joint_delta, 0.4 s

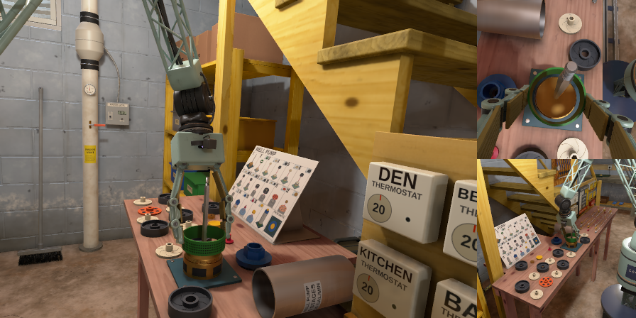R joints 60 26 127 -30 43 145, 188 -505 97, -39 0 -92, 0 100 0, 100. Torso joints 15. Camera -472 -287 386, 90 -41 -15, -40 -91 7

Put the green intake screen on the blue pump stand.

R501507505494489507494
